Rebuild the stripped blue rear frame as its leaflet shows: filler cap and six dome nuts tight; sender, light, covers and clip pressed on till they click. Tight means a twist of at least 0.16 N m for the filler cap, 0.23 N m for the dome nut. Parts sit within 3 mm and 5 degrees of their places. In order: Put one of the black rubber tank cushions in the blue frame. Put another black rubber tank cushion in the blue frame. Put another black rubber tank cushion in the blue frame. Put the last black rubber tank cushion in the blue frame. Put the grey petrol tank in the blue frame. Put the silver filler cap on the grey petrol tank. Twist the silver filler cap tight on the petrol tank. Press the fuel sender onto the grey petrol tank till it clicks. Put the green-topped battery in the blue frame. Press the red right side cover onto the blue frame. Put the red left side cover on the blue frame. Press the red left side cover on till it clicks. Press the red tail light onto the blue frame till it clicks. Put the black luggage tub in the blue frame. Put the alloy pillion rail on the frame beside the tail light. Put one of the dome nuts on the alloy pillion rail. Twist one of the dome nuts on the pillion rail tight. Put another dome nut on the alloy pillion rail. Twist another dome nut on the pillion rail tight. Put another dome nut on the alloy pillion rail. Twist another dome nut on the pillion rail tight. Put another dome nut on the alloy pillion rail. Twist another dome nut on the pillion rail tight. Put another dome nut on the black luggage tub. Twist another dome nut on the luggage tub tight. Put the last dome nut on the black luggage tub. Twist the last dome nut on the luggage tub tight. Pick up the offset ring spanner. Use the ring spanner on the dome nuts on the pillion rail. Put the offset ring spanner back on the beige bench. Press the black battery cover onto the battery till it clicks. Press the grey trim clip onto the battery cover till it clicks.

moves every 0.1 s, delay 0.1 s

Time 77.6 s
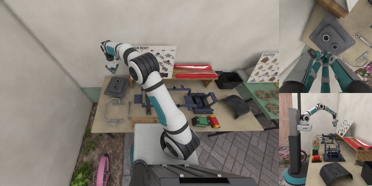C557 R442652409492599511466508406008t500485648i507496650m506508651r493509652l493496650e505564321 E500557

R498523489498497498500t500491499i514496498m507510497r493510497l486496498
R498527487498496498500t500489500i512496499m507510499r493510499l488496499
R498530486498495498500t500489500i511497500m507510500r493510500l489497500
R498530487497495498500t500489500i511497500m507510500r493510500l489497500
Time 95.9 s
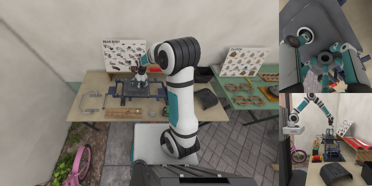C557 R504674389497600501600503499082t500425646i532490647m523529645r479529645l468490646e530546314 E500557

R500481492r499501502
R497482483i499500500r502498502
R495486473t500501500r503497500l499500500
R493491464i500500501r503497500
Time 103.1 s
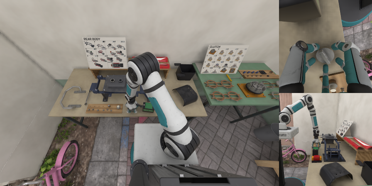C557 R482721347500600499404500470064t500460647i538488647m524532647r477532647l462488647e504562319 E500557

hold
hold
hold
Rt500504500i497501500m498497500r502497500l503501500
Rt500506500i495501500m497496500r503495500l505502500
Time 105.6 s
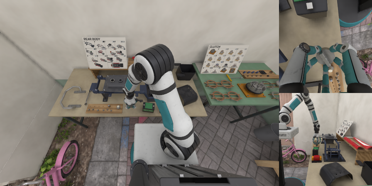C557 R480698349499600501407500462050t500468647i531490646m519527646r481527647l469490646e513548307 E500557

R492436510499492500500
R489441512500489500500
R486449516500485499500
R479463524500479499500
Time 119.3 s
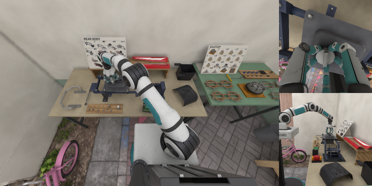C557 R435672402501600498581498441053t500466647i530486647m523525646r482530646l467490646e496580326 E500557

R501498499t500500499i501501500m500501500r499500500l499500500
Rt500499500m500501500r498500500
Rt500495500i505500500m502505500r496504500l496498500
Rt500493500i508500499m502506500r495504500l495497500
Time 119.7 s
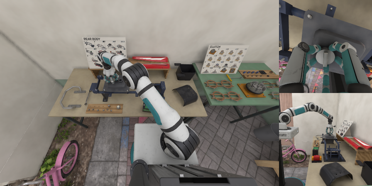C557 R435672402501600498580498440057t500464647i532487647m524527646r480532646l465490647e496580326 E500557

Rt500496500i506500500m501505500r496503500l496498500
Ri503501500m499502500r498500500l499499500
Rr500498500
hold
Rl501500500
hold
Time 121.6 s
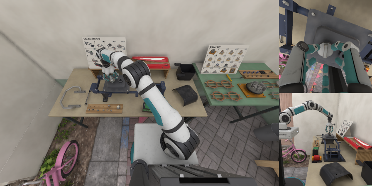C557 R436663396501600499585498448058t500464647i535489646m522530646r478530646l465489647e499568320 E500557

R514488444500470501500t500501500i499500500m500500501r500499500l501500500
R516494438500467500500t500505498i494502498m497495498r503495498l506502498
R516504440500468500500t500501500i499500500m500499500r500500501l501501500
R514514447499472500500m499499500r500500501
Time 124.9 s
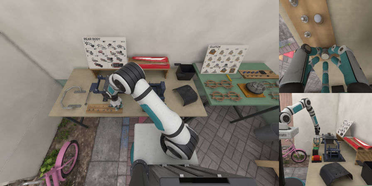C557 R447715352500600500595500530036t500473646i523493646m514520646r484521647l475492647e491569313 E500557

Rt500504500i496501500m497496500r503496500l505502500
Rt500504500i496501500m497496500r503496500l505502500
Rt500504500i496501500m497496500r503496500l505502500
Rt500504500i496501500m497496500r503496500l506502500
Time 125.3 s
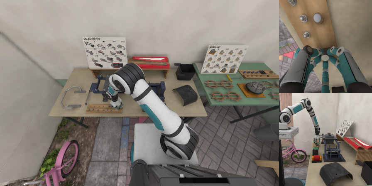C557 R447716352500600500595500530025t500478646i519494646m511515647r488517647l481494647e490570313 E500557

Rt500505500i496501500r503496499l501500499
Rt500505500i498501500m500500499r502497500
Rt500501500m498497498r501498499l504501498
Rt500507495i488504493m491488492r508489492l516505492
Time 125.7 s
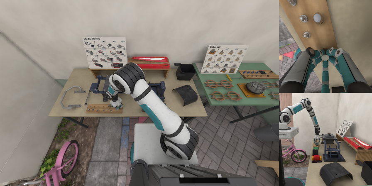C557 R447716352500600500595500530019t500483647i516495647m510514647r490514648l482494647e490570313 E500557

Rt500515490i478507485m485479484r514480484l525508485
Rt500520487i471509479m481475479r518476479l530510479
Ri472510479r517477480
Ri473510480
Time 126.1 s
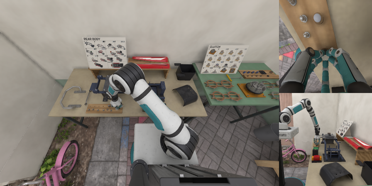C557 R447716352500600500595500530015t500484646i514495646m509512646r491512646l484495646e490570313 E500557

Rm483476480
R501497499
R501485501
R501471504
R502457509500501500500
R503449512500503500500
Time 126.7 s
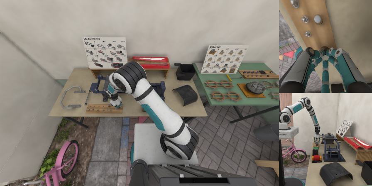C557 R447708353500600500595500530015t500484646i515495646m509512646r491512646l484495646e494563311 E500557

R503444516500503500500
R503443519500503500500
R504442521500503499500
R504443521500504499500
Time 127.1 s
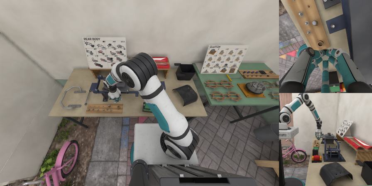C557 R448688359500600500596500527015t500484646i514495646m509512646r491512646l484495646e501555308 E500557

R504445523500504500500
R505450525500504500500
R506460532500505500500
R507471539500506499500
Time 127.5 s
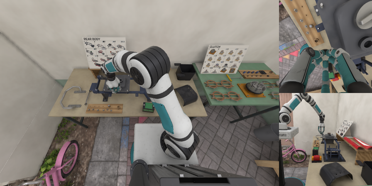C557 R449665370500600500598500521015t500484646i514495646m509512646r491512646l484495646e508549305 E500557

R508484548500507499500
R509493552500508500500
R509500546500507500500
R507503536501506500500
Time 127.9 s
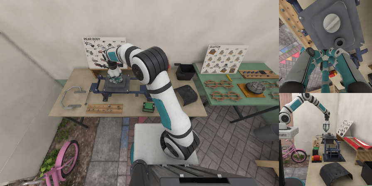C557 R453657392500600499600500510015t500484646i514495646m509512646r491512646l484495646e508557317 E500557

R505506523501504500500i473511480r516477481
R503507511i473512479r515477481l529504481
R502508504i473514479m486475480r514477482l529499482
R501506500
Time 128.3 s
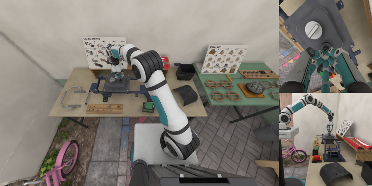C557 R454660401501600500600499505014t500484646i514493646m507513646r492512646l484500646e508562321 E500557

R501503499i474515479l529498482
hold
hold
Rt500520487m487474481r514477482l530497482
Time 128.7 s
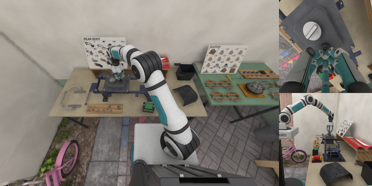C557 R454662401501600500600499505014t500483646i514493646m507513646r492512645l484499646e507563321 E500557

hold
Ri474516478m488474480l530496481
hold
hold
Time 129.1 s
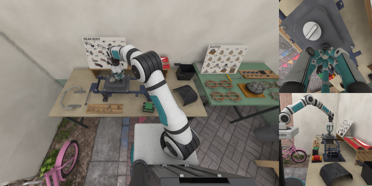C557 R454662401501600500600499505014t500483646i514493646m507512646r492511645l484498646e507563321 E500557

R502503500i474517478m489474481r514479483l530496481
R503506500
R502507500
R501504500i474518478r513479483l531495481
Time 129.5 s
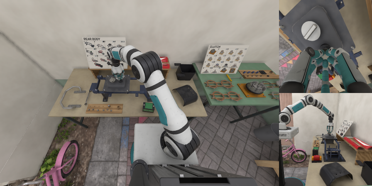C557 R455664401501600500600499505014t500483646i514493646m507512646r491511645l484498646e507563322 E500557

R501502499
Rt500521486m490474481l531494481
hold
hold
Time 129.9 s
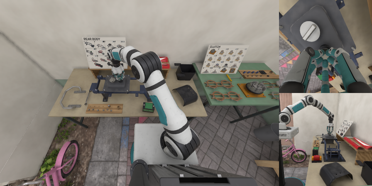C557 R455665401501600500600499505014t500483646i515493646m506512646r491511645l485497647e507564322 E500557

R501499499
R501501499i474519477r513480484l531493481
R501503499
R501504499499500500500t499522486m491473481
R501503499
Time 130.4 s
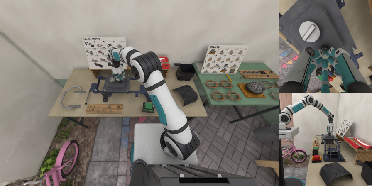C557 R455667401501600499600499505014t500483646i515494646m506512646r491511645l485496647e507565323 E500557

R501501499
Rt499522486m492473481r513481485l531493481
hold
hold
R501502499t499522486m493473481l531492481
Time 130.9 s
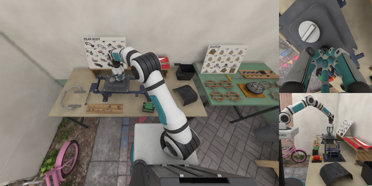C557 R455667401501600499600499505014t500483646i515494646m506512646r491511645l485496647e507565323 E500557

R501504499
R501505499
R501504499t499522486i474519477r513482486l530491482
R501506499
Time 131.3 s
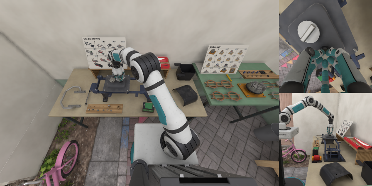C557 R455668402501600499600499505014t500483646i515494646m506512646r491511645l485496647e506566324 E500557

R501507499
R501507499t499522486m494472482
R501507499500500500500
hold
Rt499522486m495472482r512483487
Rt499522486
R501509499t499522486
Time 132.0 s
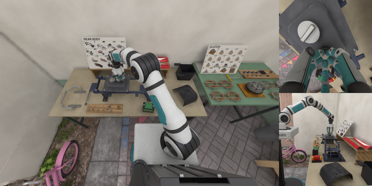C557 R454669402500600499600500505014t500483646i515494646m506512646r491511645l485496647e506566324 E500557

R501510499t499522485
Rt500520488i473510481m485476480r517478481l530508479
hold
hold
R501506499t500510495i486506492m493486491r509488492l517503491
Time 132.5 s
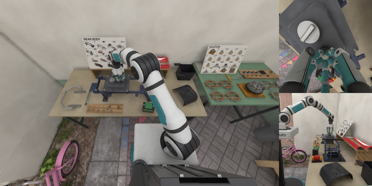C557 R454669402500600499600500505014t500483646i514493646m505513646r491511645l484498646e506566324 E500557

R501504499t500499500i500501500m500499500r500499500l501499500
R501502499i501500500m501500500r499500500l500499500
R501501499t500499500m501500500l500499500
Ri501500499r500500499l500499499
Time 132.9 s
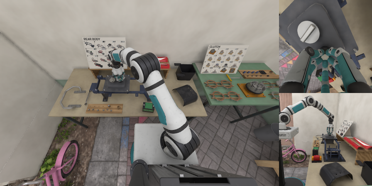C557 R455669402501600499600500505018t500481646i516493646m506514647r489513646l482498647e506566324 E500557

R501499499t500499499m501500499r500500499
Rt500495499i505499499m504503499r498504499l496497499
R501497499t500490500i510498500m509509499r494510500l491494499
R501494498i509498501m509509501l491494500
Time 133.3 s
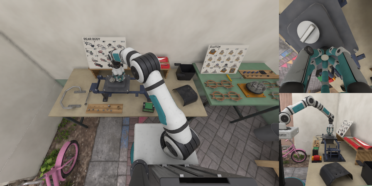C557 R455669401501600499600499505021t500479645i517493645m508515646r489514646l481497646e506566324 E500557

R501490498t500496501i506499501m506506501l494497500
R501485499t500500501i503500501m503502501l498499501
R501483499r500501501
R501488499
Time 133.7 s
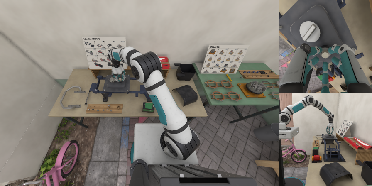C557 R455664401501600499600500505040t500472647i526491646m516523646r483523646l473491647e507564322 E500557

R501494499
hold
hold
R505494489501495500500
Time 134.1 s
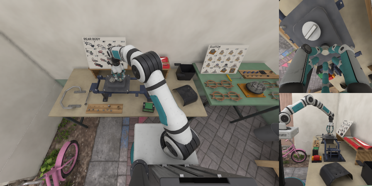C557 R455662401501600499600499505040t500472647i526491646m516523646r483523647l473491647e507563322 E500557

R508489478502489500500
R511486466502483500500
R514488459502478499500
R515496456502476499500
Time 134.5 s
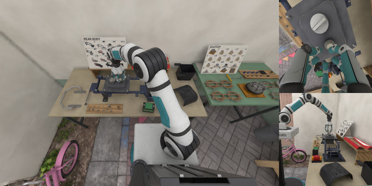C557 R457659393501600501598499520040t500472647i526491646m516523647r483523647l473492647e510555315 E500557

R515505455502476499500
R514515458502478499500
R513521462502480498500
R511522468502483498500
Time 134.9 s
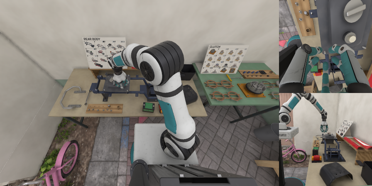C557 R463662373501600506583496555040t500472647i526491646m516523647r483523647l473492647e516543302 E500557

R508518475501487499500
R505510486500493500500
hold
hold
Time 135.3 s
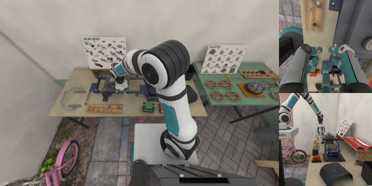C557 R466669365501600508574494567040t500472647i526491646m516523647r483523647l473492647e516542300 E500557

R501499499500500500500
B500499500
B499492500
B497479500
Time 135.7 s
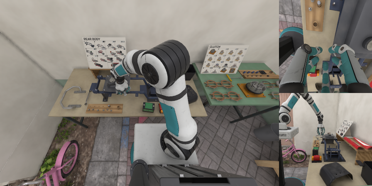C557 R466669365501600507574494567040t500472647i526491646m516523647r483523647l473491647e516542300 E500557

B494464500
B492452500
R503498499 B491444500
B491441500
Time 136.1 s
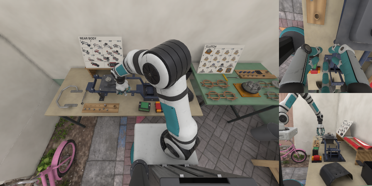C557 R467669365501600507574494567040t500472647i526491646m516523647r483523647l473492647e518541299 E500557

B491443500
B492449500
B493458500
B495471500
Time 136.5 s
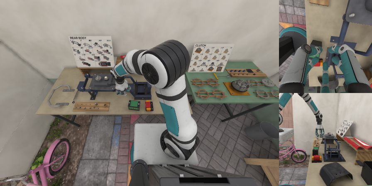C557 R465669365501600507574494567040t500472647i526491646m516523647r483523647l473492647e517542300 E500557

B498486500
hold
hold
hold
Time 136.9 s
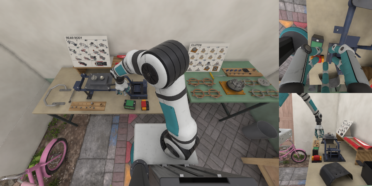C557 R465669365501600507574494567040t500472647i526491646m516523647r483523647l473492647e515542300 E500557

hold
hold
hold
hold
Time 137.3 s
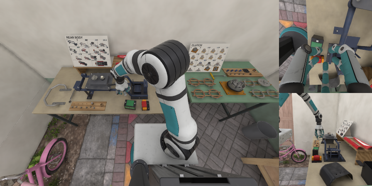C557 R466669365501600507574494567040t500472647i526491646m516523647r483523647l473492647e516542300 E500557

R506510493501491499500t500499500i501500500
R512523487502481498500t500496500i504499500m503503500r498503500l496499500
R518534481503472497500t500492500i508498500m505506500r495506500l493497500
R520539479504467496500t500490500i510497500m506509500r494508500l490497500
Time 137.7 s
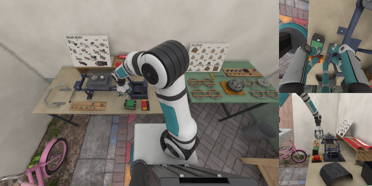C557 R468674363502600509564492576042t500471647i527491646m517523647r483523647l472491647e516542300 E500557

R519539480503468496500t500489500i511496500m507509500r493509500l489496500
R516535483503473497500t500489500i511496500m507510500r493510500l489496500
R512528488502482498500t500491500i509497500m506508500r494508500l491497500
R507521493501489498500
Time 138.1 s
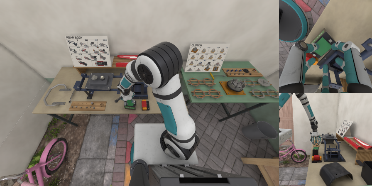C557 R476690355502599514524486596068t500457647i540487647m525534647r476533647l460487647e513544302 E500557

R504514498
R502509500
hold
hold
